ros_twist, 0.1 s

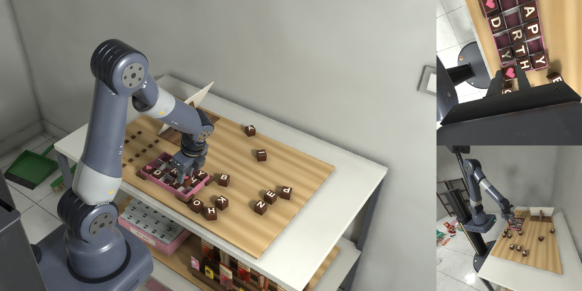R 410 -2 93, 0 26 -97, 100 -2 0, 29. Base. Camera -393 -717 1085, 62 46 -63, 59 -81 0

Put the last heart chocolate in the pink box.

twist: {linear: {x: -0.013, y: 0.002, z: -0.040}, angular: {x: 0.00, y: 0.00, z: 0.00}}
gripper: {position: 0.027}
cmd_vel: {linear: {x: 0.000, y: 0.000}, angular: {z: 0.00}}
